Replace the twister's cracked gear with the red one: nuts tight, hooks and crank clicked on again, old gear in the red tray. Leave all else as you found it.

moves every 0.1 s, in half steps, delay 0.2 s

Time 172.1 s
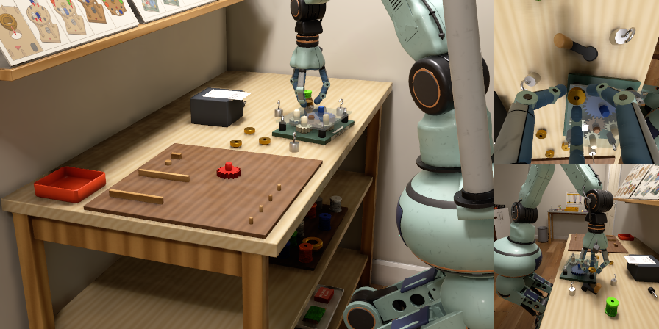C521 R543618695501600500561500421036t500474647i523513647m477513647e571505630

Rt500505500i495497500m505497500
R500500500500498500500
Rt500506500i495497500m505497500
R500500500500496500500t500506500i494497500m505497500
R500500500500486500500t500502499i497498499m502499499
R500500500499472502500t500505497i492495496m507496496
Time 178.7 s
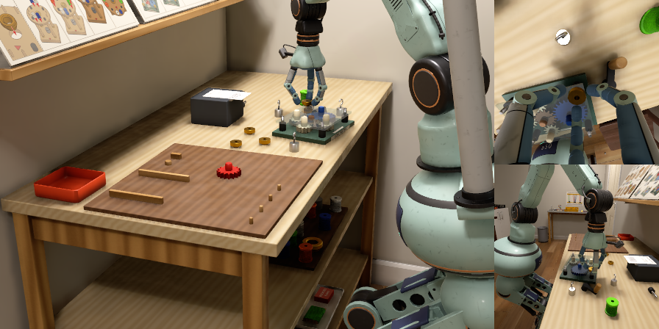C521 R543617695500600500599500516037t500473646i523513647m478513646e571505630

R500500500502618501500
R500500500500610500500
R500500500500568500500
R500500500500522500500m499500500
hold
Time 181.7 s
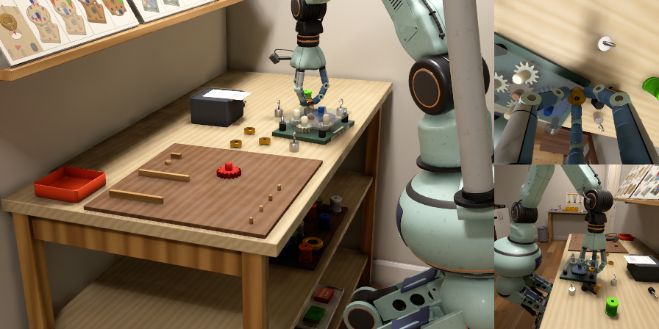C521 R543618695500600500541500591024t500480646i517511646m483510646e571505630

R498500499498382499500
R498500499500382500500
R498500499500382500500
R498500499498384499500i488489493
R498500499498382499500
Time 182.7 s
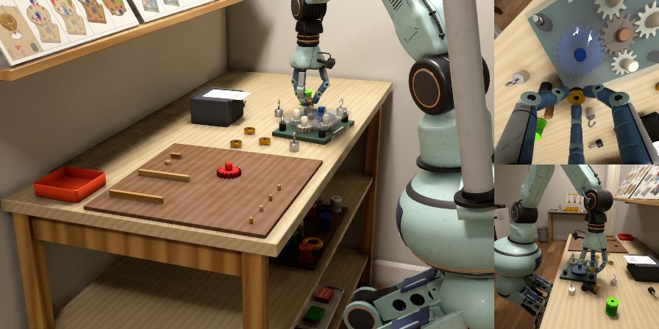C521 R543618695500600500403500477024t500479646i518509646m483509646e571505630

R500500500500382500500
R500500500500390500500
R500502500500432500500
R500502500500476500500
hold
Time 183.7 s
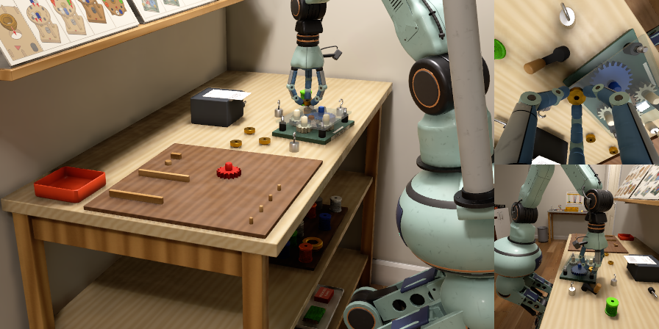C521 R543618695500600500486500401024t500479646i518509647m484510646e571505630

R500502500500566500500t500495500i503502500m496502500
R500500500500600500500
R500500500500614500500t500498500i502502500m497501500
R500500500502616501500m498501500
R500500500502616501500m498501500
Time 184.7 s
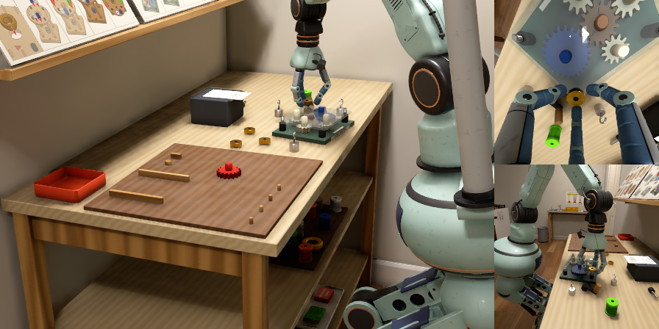C521 R543618695500600501404500528036t500474646i523513647m477513646e571505630

R500500500500618500500
R500500500502616501500
R500500500502616501500
R500500500500616500500
R500500500500618500500
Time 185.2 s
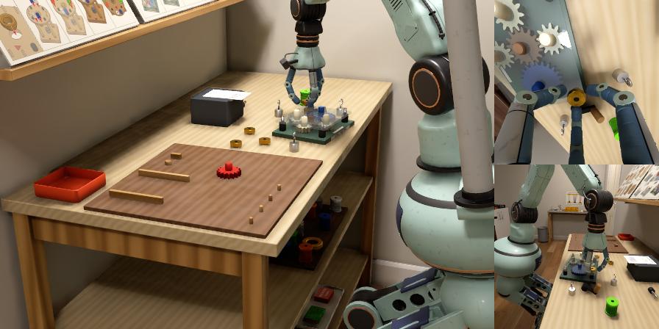C521 R543618695500600501483499599036t500474646i523513647m477513646e571505630

R500500500502616501500
R500500500502618501500
R500500500500616500500
R500500500500616500500
R500500500502616501500
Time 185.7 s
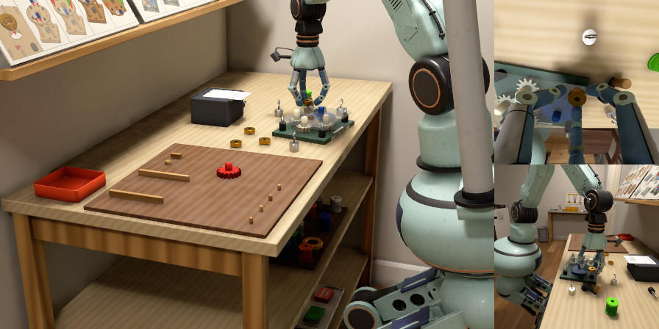C521 R543618695500600500582500558036t500474646i523513647m477513646e571505630

R500500500502618501500
R500500500500614500500
R500500500500616500500
R500500500500610500500
R500500500500566500500
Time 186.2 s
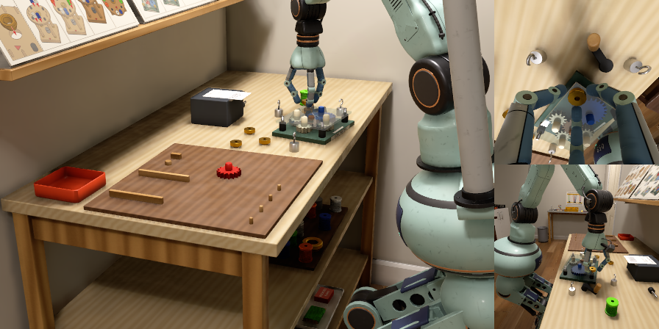C521 R543618695500600500588500452036t500474646i523513647m477513646e571505630

R500500500500524500500
hold
hold
R500500500500498500500t500505500i495497500m504498500
R500500500500496500500
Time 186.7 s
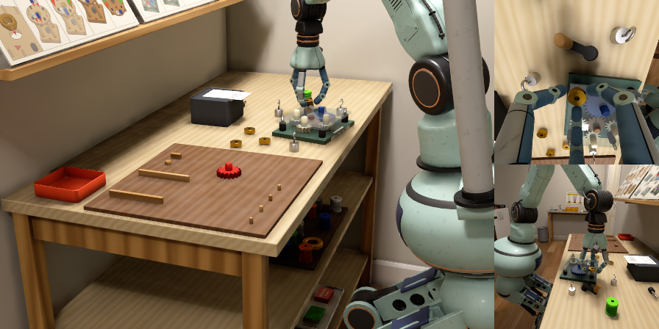C521 R543618695500600500561500421036t500474646i523513647m477513646e571505630

Rt500505500i495497499m504498500
R500500500500496500500t500505500i499499499m504497500
R500500500500488500500t500500499m504497500
R500500500500472500500t500499500m501499500
R500500500500436500500t500505498i493496497m505498497
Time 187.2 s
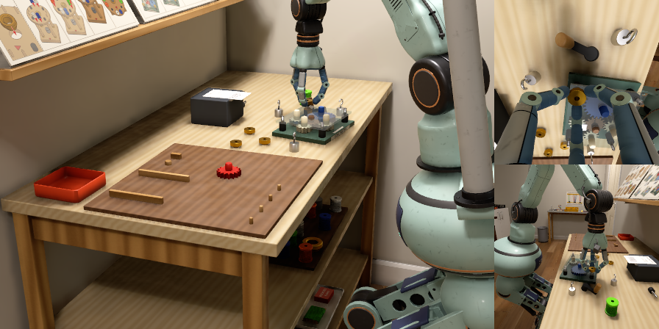C521 R543618695500600500564500423027t500479647i520511647m482511647e571505630

R500500500500402500500t500509497i489494495m509495495
R500500500500388500500t500508497i491494496m508496496
R500498500500382500500t500508497i490493496m509495496
R500498500500382500500t500509497i489492495m511495495
R500498500500384500500t500510496i488491494m513494494
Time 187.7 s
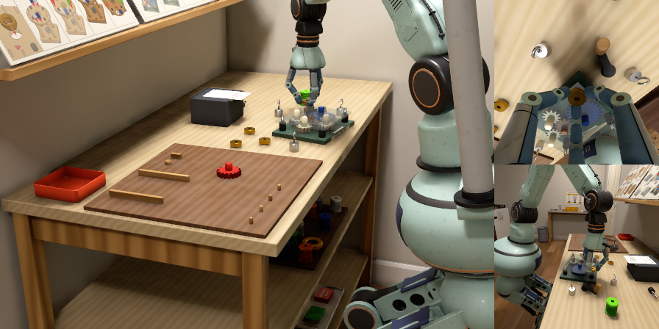C521 R543618695500600500600500491025t500480646i518511646m482509646e571505630

R500498500500382500500t500511495i487490493m514494493
R500500500500384500500
R499498502498382499500
R499498502498384499500
R499500502500382500500
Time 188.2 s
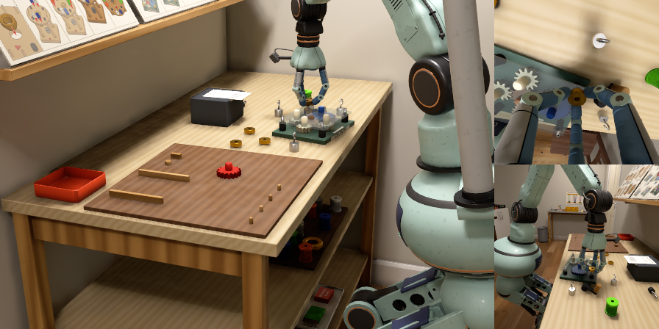C521 R543618695500600501552500585024t500481646i517511646m482510646e571505630

R500498500500384500500
R498498499500382500500
R497498501500382500500
R497498501500384500500
R498498499498382499500
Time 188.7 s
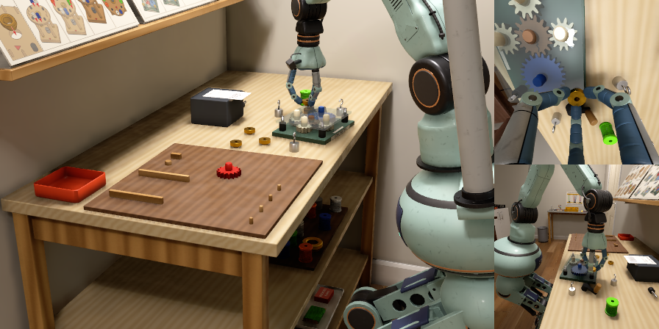C521 R543618695500600501445499584024t500481646i517511646m482509646e571505630

R498498499498382499500
R498500499500384500500
R498498499500382500500
R498498499500384500500
R498498499500382500500
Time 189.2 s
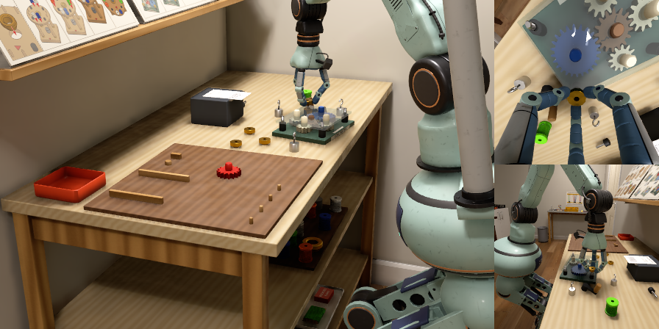C521 R543618695500600500401500487024t500480646i517510646m482509646e571505630

R498498499500384500500m514495494
R498498499500384500500
R498498499500392500500
R500498500500434500500
R500498500500476500500
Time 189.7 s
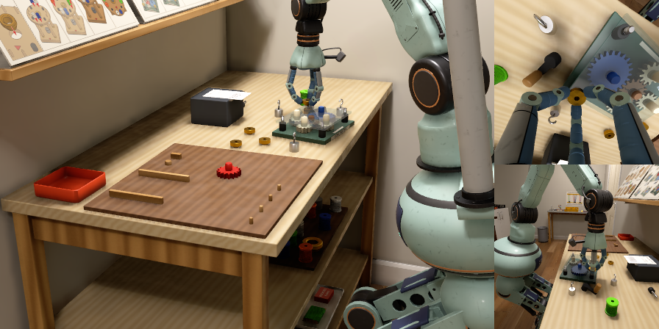C521 R543618695500600500467500406024t500480646i518510646m483509646e571505630

hold
hold
Rt500506498i493496497m506497497
R501500498500504500500t500499500i499500500m500499500
R501500498500514500500t500498500i502501500m498501500
R500500500500530500500t500496500i504502500m497502500
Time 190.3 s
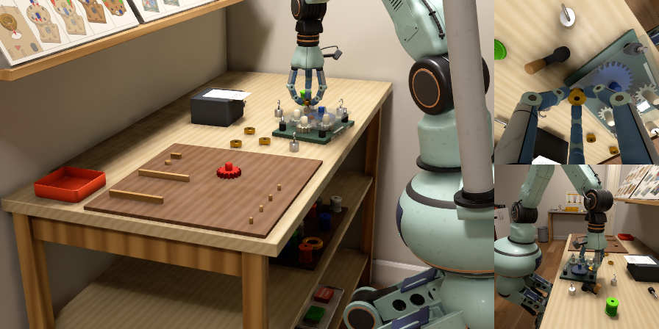C521 R543618695500600500486500401025t500480647i518510646m483510646e571505630

R500500500500566500500t500496500m497502500
R500500500500600500500m497502500
R500500500500614500500
R500500500500618500500t500499500i501501500m498501500
R500500500500618500500m499501500
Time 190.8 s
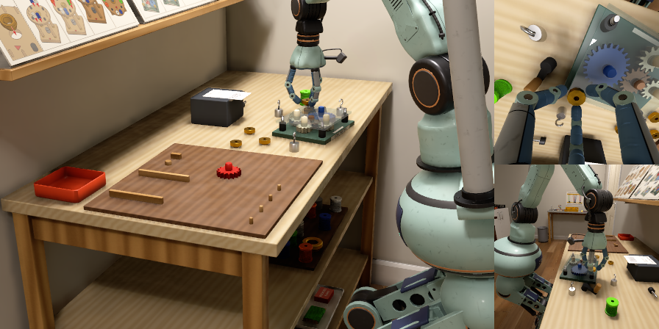C521 R543617695500600500433500426034t500475647i522512647m479512646e571505630

R500500500500616500500
R500500500500618500500
R500500500500618500500
R500500500500618500500
R500500500502618501500
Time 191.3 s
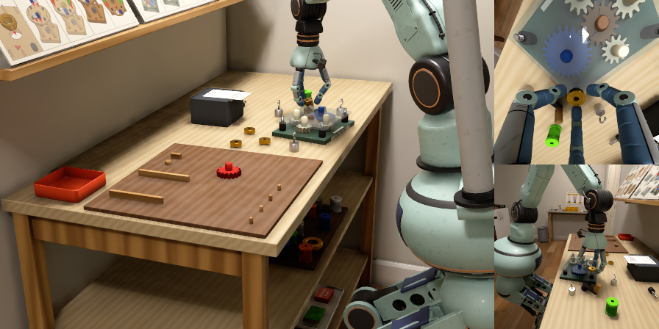C521 R543617695500600500404500528036t500474647i523513647m478513646e571505630

R500500500502616501500
R500500500500616500500
R500500500500618500500
R500500500500616500500
R500500500500614500500
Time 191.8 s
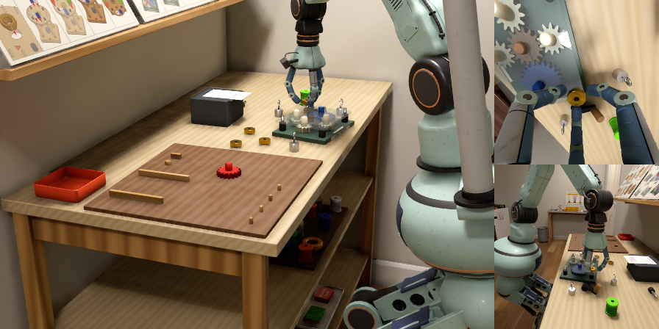C521 R543617695500600500484500599036t500474647i523513647m478513646e571505630

R500500500502616501500
R500500500502618501500
R500500500500618500500
R500500500500618500500
R500500500502616501500
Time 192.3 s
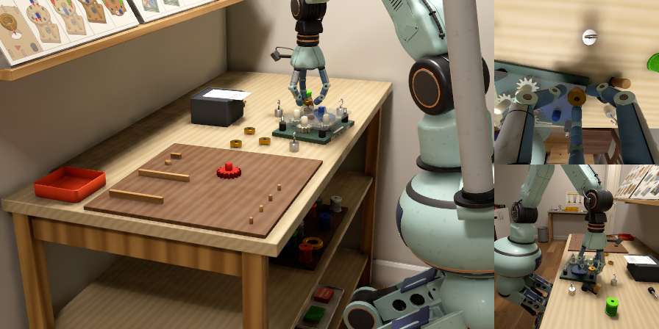C521 R543617695500600500581500558036t500474647i523513647m478513646e571505630

R500500500502618501500
R500500500500616500500
R500500500500618500500
R500500500500610500500
R500500500500566500500
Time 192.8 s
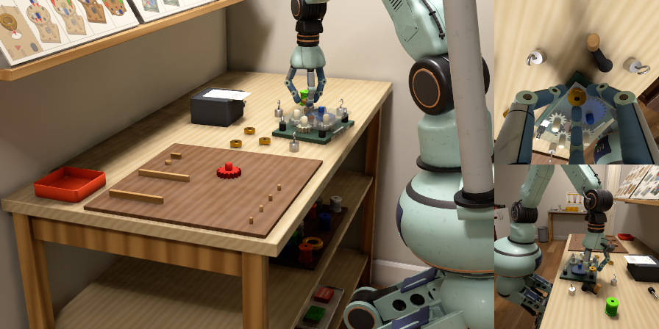C521 R543618695500600500588500452036t500474647i523513647m478513646e571505630

R500500500500522500500
R500500500500504500500
hold
Rt500505500i496498500m504498500
R500500500500498500500
Rt500505500i496497500m504498500
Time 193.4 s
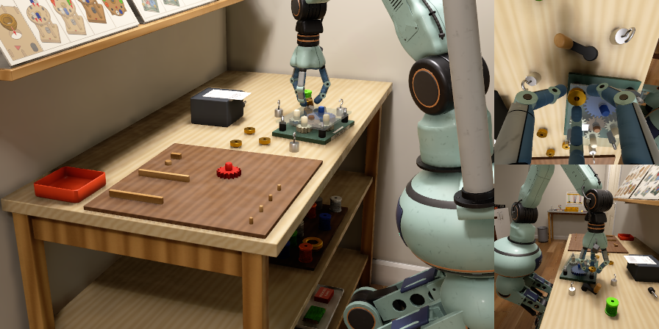C521 R543618695500600500561500421036t500474647i523513647m478513646e571505630

R500500500500498500500t500505500i496497500m504498500
R500500500500494500500t500501500i498499500m504498500
R500500500500486500500t500503499i497498499m502498499
R500500500500472500500t500507497i492495496m507496496
R500500500500436500500t500511495i487492493m512493494
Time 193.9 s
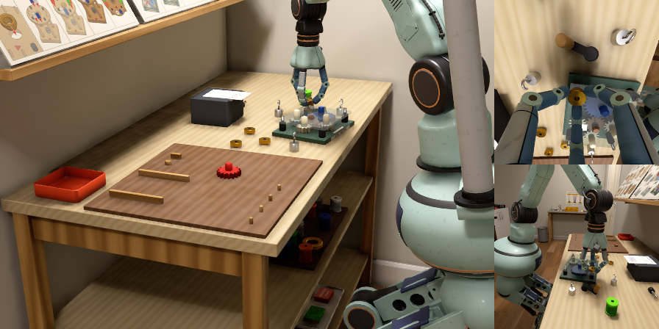C521 R543617695500600500563500422027t500479647i519511647m482511647e571505630

R500500500500402500500t500512494i486491492m514493493
R500498500500388500500t500511495i487491493
R500498500500382500500m514494493
R500498500500384500500i488490494
R500496500500384500500
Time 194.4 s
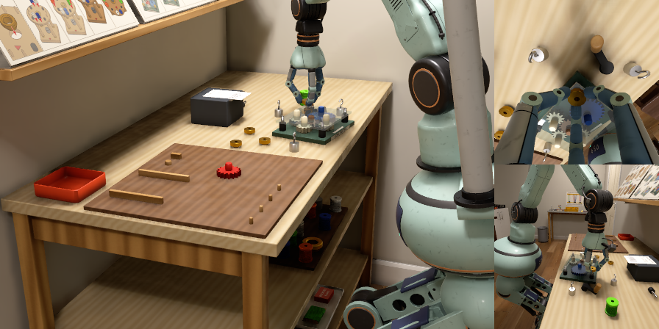C521 R543618695500600500598500480024t500481646i517511646m482509646e571505630

R500496500500382500500
R500498500500384500500
R500498500500382500500
R500496500500382500500
R500496500498384499500
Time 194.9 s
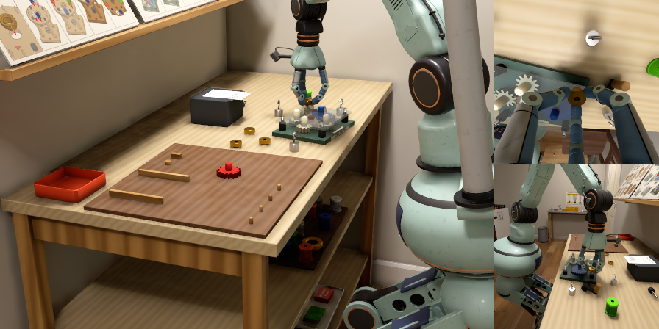C521 R543617695500600500562500579024t500481646i517511646m482510646e571505630

R499496502498384499500
R497496501500382500500
R498496499500384500500i489490493m514495493
R500496500500382500500
R500496500500384500500
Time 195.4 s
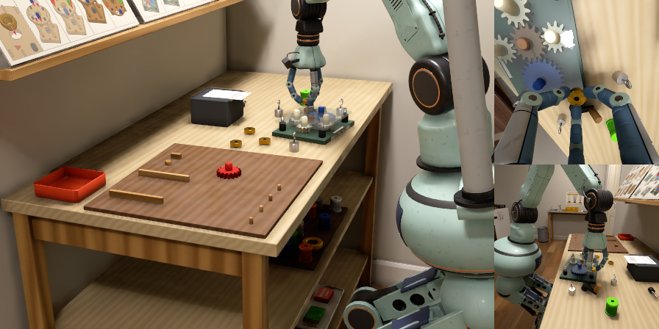C521 R543617695500600500456500590024t500480646i517510646m482509646e571505630

R498496499500384500500
R498496499500384500500
R498496499500384500500
R500498500498382499500
R500500500499382497500i486492493m512494495
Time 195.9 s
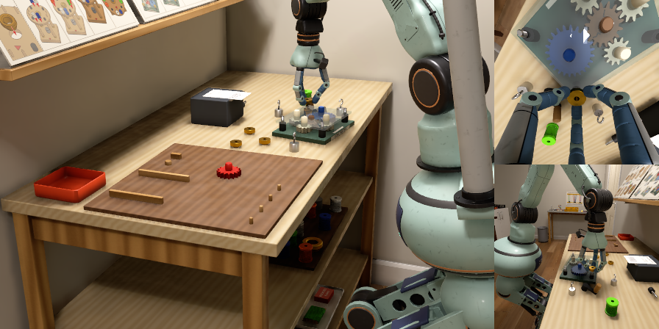C521 R543617695500600500400500500024t500480646i518509646m483510645e571504630

R498500499500384500500
R498498499500382500500
R500498500500390500500
R500500500500432500500
R501500498500476500500
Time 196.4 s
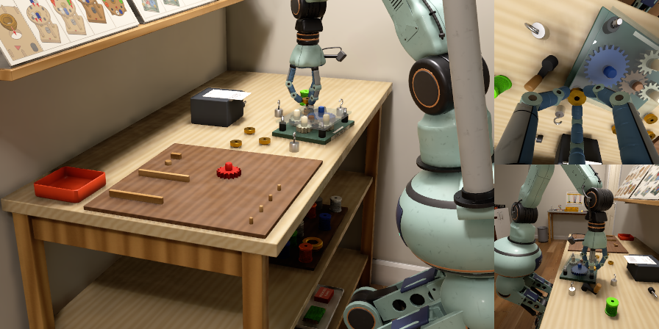C521 R543617695500600500456500410024t500480646i519509646m484511646e571504630

hold
hold
R496484498500504500500
R487468491500510500500
R460468474500532500500
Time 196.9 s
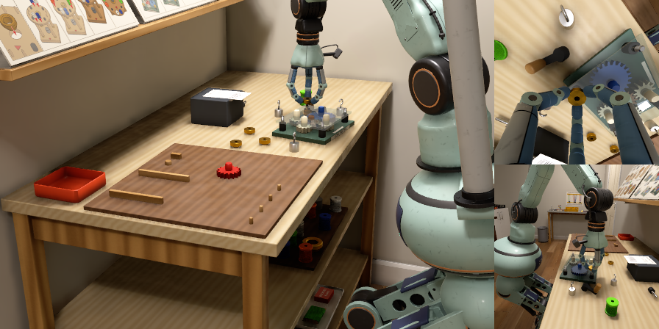C521 R543617695500600500485500401024t500480646i519510646m484511646e571504630

R432476457500558500500i486493493m511493494
R414488445500576500500
R406498438500584500500
R403508436500588500500
R403514439499590502500
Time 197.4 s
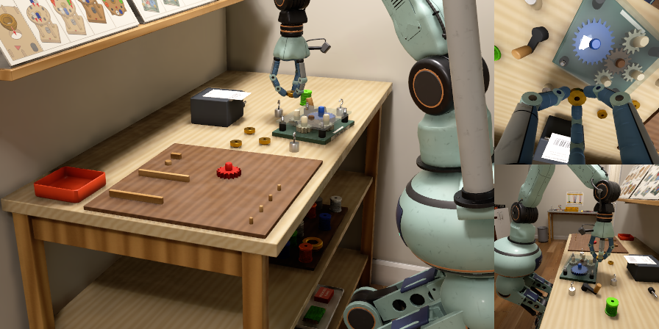C521 R529610687500600501448501415024t500480646i518510646m483510646e568502623

R405520440501590503500
R404528437501592503500
R408540439499590502500
R414548445499586502500
R440552463499562502500
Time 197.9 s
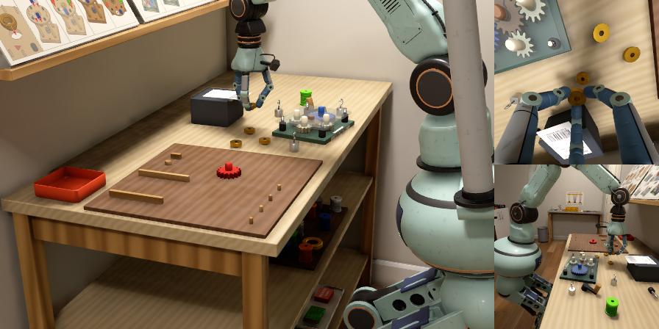C521 R502614669501600501401501484024t500480646i518510646m483510646e557507619

R467550477499536502500
R486540492501514503500
R496528498501504503500i487491493m513494494
R502514501
R502504501
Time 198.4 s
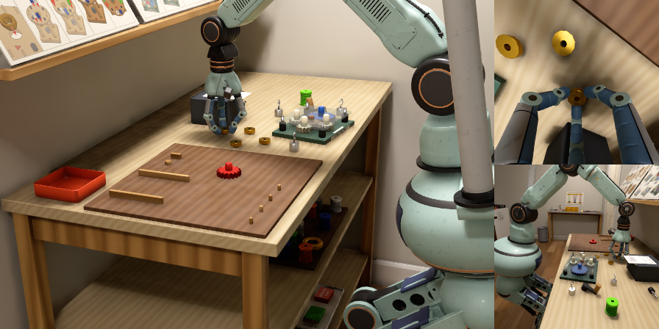C521 R488627660501600500405500532024t500480646i518510646m483510646e547516620

hold
hold
Rt500505498i493495497m506497497
Rt500501500i499500500m501500500
R500500500500498500500t500498500i502501500m498501500
R500498500t500496500i504502500m497502500
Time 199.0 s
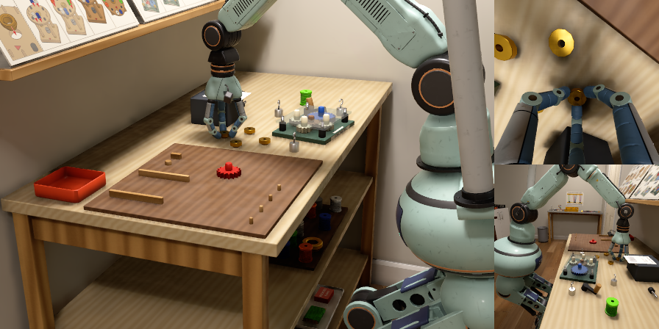C521 R488629660500600500405500532025t500480646i518510646m483510646e546516620

R500480500t500489500i509505500m491505500
R500458500t500478500i519511500m480511500
R504442500500506500500t500472500i524514500m475514500
R512438502500516500500m481511500
R544444508500544500500
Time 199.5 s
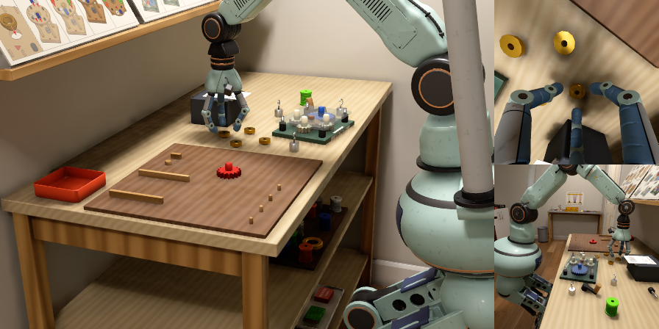C521 R488623660500600501405499532057t500463647i532518647m469518647e548514619

R577454514500578500500
R602470517500598500500i501501500
R617484520498608499500
R618496521498610499500
R621502520499614497500
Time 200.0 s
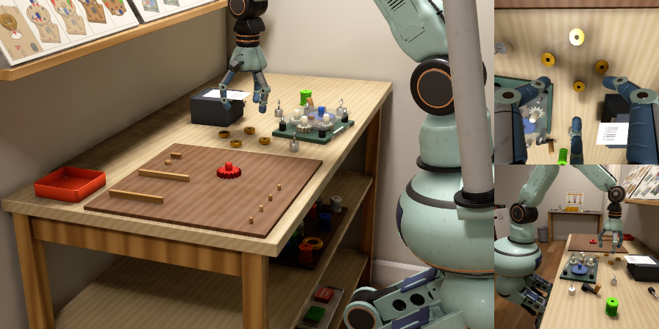C521 R507611663499600501443499582089t500447647i546526647m455526647e560503615

R619506519501610498500
R610508519501600498500
R590508514501572498500
R561506510501540498500
R529504504501516498500
